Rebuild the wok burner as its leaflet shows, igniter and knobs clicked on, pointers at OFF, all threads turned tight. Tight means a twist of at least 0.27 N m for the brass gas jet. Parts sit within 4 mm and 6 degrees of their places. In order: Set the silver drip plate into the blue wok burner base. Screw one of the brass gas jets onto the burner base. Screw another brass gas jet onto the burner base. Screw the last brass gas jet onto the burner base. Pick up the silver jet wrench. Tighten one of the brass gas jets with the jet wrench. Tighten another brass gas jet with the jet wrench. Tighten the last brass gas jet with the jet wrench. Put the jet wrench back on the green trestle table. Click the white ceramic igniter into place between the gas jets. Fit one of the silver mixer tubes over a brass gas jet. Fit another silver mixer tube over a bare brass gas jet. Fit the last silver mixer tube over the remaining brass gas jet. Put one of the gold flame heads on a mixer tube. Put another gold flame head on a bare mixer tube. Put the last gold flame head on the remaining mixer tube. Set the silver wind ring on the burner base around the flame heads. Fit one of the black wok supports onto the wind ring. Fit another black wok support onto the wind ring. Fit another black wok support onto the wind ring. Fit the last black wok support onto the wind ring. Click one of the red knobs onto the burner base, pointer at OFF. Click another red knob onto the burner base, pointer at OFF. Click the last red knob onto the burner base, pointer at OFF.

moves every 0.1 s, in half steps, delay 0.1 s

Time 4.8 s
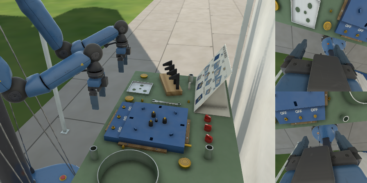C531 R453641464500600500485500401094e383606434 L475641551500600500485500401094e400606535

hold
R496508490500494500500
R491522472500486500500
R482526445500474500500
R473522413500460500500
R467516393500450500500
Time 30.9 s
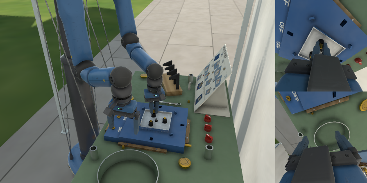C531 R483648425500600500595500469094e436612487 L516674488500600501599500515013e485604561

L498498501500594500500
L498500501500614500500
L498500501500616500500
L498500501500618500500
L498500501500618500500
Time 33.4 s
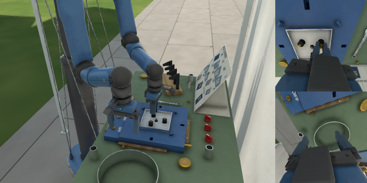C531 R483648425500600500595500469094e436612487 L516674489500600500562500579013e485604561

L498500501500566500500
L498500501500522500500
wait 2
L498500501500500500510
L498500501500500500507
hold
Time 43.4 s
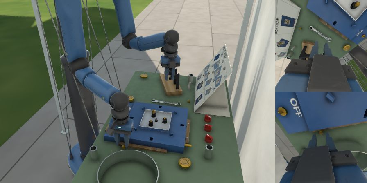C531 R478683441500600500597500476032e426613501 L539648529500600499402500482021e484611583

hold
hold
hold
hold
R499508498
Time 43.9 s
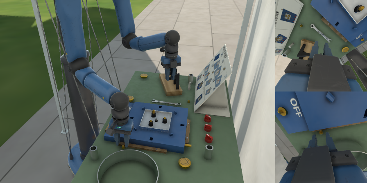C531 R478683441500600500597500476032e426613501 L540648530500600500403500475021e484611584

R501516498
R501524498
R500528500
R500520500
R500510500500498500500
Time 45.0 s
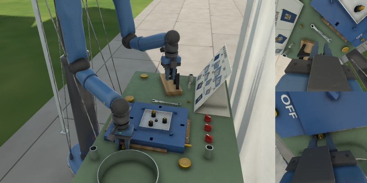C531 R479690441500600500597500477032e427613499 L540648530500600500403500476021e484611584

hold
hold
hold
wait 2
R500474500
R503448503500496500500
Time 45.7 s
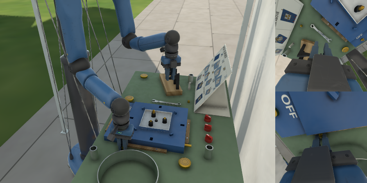C531 R478689441500600500597500477012e427613499 L540648530500600500403500476021e484611584

R515438514500482500500
R532438528501466502500
R556444548501442502500
R576450565502418499500
R585460574502408499500
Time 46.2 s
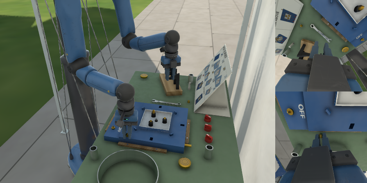C531 R488673449499600499599501512012e427613499 L539648530500600500403500476021e484611584

R590470575502404499500
R585482572502410499500
R574494565502420499500
R551510545502444499500
R530520524502468499500
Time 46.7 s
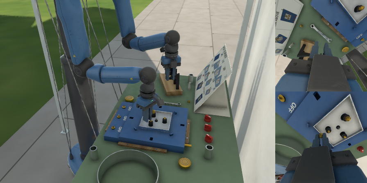C531 R510667468499600499559501581012e436612495 L540648530500600500403500476021e484611584

R514516510501486498500
hold
hold
hold
hold
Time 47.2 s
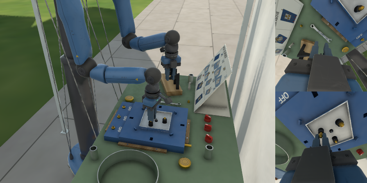C531 R512670470500600500551500586012e436612495 L539648530500600500403500476021e484611584

R502502499
R504506499
R502510499
R500512500
R500508500500498500500
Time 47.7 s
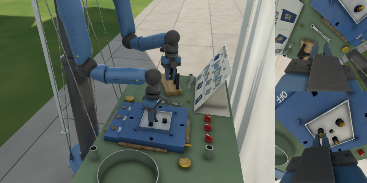C531 R513672470500600500551500586012e437612495 L540648530500600500403500476021e484611584

R500504500500506500500
R498502499500550500500
R494502495500594500500
R493502496500612500500
R493502498501616502500
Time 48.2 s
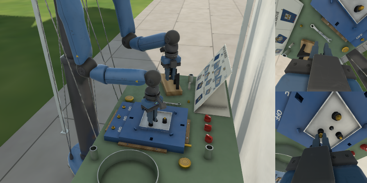C531 R512673469500600500585500553012e437612495 L540648530500600500403500476021e484611584

R492502500501618502500
R492502500500618500500
R492502502500618500500
R493502504500616500500
R494502506500616500500
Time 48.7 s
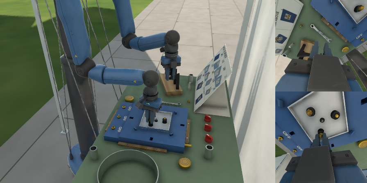C531 R510673469500600500578500437012e435612496 L540648530500600500403500476021e484611584

R496502507501618502500
R496502507501618502500
R499502509500616500500
R500502508500616500500
R502502508502616499500
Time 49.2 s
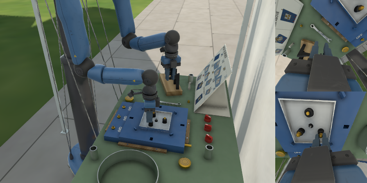C531 R510673471500600500477500403012e434613496 L540648530500600500403500476021e484611584

R504502507502618499500
R504502507500618500500
R506502505500616500500
R507502504500616500500
R507502502499616498500
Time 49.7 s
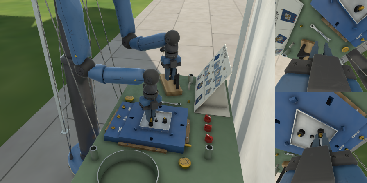C531 R511673473500600500402500479012e435612496 L540648530500600500403500476021e484611584

R508502500499618498500
R508502498500618500500
R507502496500618500500
R505502494499616498500
R505502494499616498500
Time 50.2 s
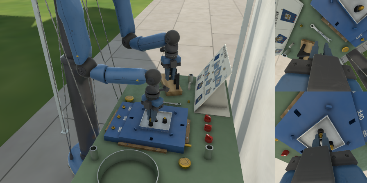C531 R513673472500600500439500579012e437612496 L540648530500600500403500476021e484611584

R502502493500616500500
R500502494500608500500
R501502496500568500500
R499502498500522500500
hold
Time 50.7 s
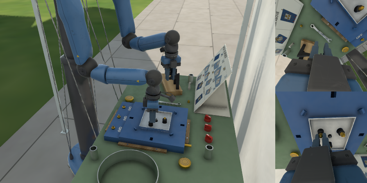C531 R513673471500600500509500600012e437612495 L540648530500600500403500476021e484611584

hold
R500502500500500500510
R500502500500500500509
hold
R500500500
R499498502500472500500
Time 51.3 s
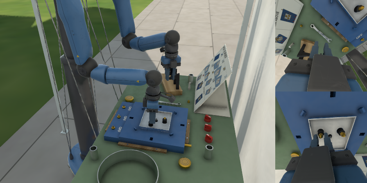C531 R513673471500600500510500600021e437612495 L540648530500600500403500476021e484611584

R497498503500424500500
R495500504500394500500
R493500504500384500500
R494500502500382500500
R496500499500382500500
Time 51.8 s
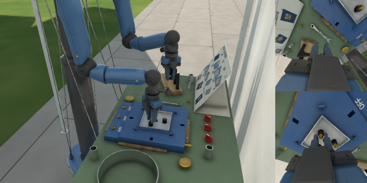C531 R512673472500600500425500566021e436612496 L540648530500600500403500476021e484611584

R495500497500384500500
R497500497500384500500
R499498496502384499500
R499498498500384500500
R500500500500382500500
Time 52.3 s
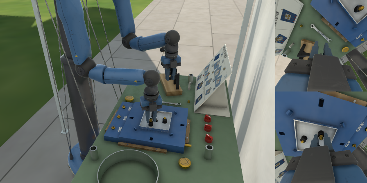C531 R511673471501600500408500462021e435612496 L540648530500600500403500476021e484611584

R501500502500382500500
R500498500500382500500
R500500500500384500500
R500500500500384500500
R500500500500382500500
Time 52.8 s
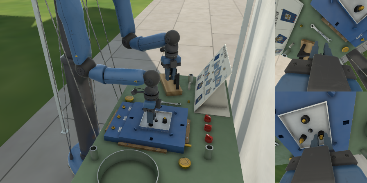C531 R511673471500600500484501401021e435612496 L540648530500600500403500476021e484611584

R500500500500384500500
R498500501500384500500
R498498501498382501500
R500498500498382501500
R500500500500384500500
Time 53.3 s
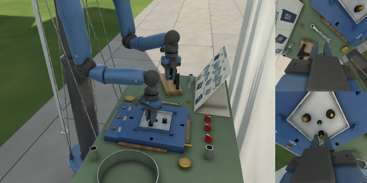C531 R511673471500600500582500443021e435612496 L540648530500600500403500476021e484611584

R500500500500384500500
R500500500500382500500
R500500500500382500500
R500500500500384500500
R500500500500384500500
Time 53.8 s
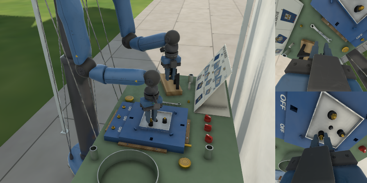C531 R511673471500600500587500550021e436612496 L540648530500600500403500476021e484611584

R500498500500410500479
R498498501500458500500
hold
R500500500
hold
